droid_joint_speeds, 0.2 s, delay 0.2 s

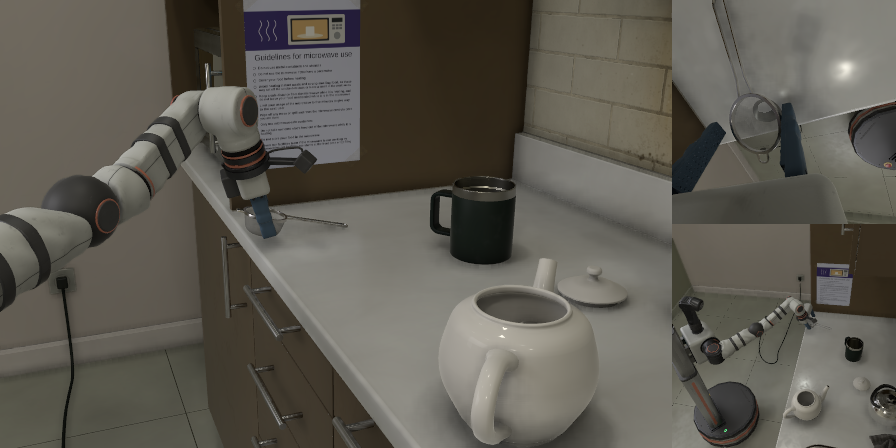R joints 90 1 24 -3 -94 -125, 653 -252 22, 34 -6 -94, -80 -55 -25, 87. Torso joints 579. Camera -305 -762 386, 88 36 -31, 38 -93 -1

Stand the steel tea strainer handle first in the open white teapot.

[0.01, 0.01, -0.02, 0.01, 0.01, 0.00, 0.44, 0.000]
